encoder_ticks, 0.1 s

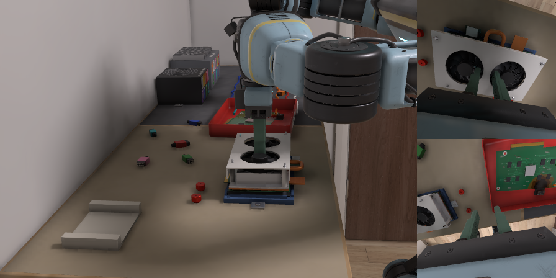R joints 132 42 -87 116 -79 95 -98, 448 -167 132, 0 0 -100, -12 -99 0, 33. L joints 121 26 -86 104 90 -94 72, 479 75 71, 0 0 -100, 11 99 0, 26. Torso joints 328. Base. Camera 537 1070 409, 4 -95 -31, -100 -3 -4
3553,2528,1055,3372,1144,3132,932,33,3430,2341,1073,3237,3075,977,2871,26,328,0,0,2048

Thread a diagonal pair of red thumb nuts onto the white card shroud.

3553,2500,1045,3347,1141,3124,1178,33,3444,2340,1087,3234,3092,961,2860,33,328,0,0,2048
